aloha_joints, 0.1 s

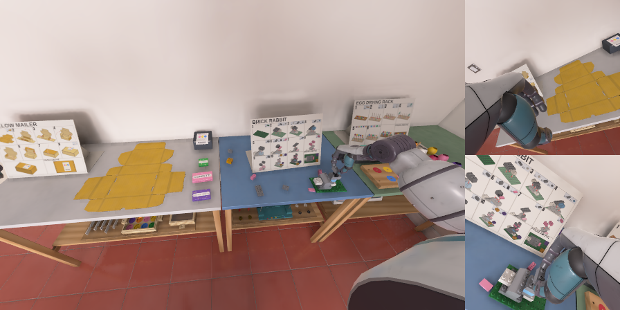R joints -11 55 35 110 52 -64 15, 495 -671 137, 0 0 -100, 96 -27 0, 14, tips 21 34 153, 24 80 155, 9 56 79. L joints 119 90 -92 121 75 -66 34, 589 478 394, 1 0 -100, -100 0 -1, 36, tips 21 -30 154, 30 -86 154, 5 -87 154. Torso joints 513. Base. Camera 170 -27 710, 69 -23 -69, -32 -95 0
[2.080, 1.578, -1.597, 2.104, 1.310, -1.152, 0.586, 0.30, 0.021, -0.030, 0.154, 0.030, -0.086, 0.154, 0.005, -0.087, 0.154, -0.199, 0.953, 0.608, 1.916, 0.913, -1.115, 0.259, 0.11, 0.021, 0.034, 0.153, 0.024, 0.080, 0.155, 0.009, 0.056, 0.079, 0.513, 0.000, 0.000, 0.000]

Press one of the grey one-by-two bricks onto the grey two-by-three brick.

[2.080, 1.578, -1.597, 2.104, 1.309, -1.152, 0.586, 0.30, 0.021, -0.030, 0.154, 0.030, -0.087, 0.154, 0.005, -0.087, 0.154, -0.198, 0.950, 0.600, 1.915, 0.903, -1.109, 0.261, 0.00, 0.025, 0.053, 0.148, 0.026, 0.062, 0.149, 0.009, 0.056, 0.079, 0.513, 0.000, 0.000, 0.000]
